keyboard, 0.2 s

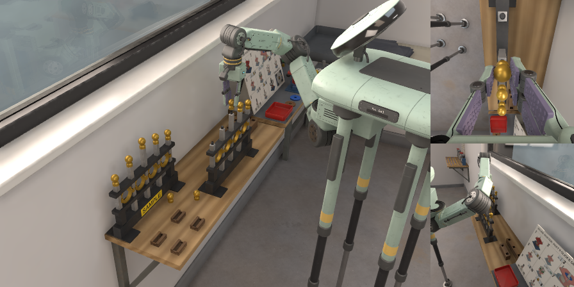R 62 779 1492, 0 100 0, -88 0 47, 23. Base. Camera 1096, 0 55 84, 100 0 0

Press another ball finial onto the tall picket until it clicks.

> f7 x23
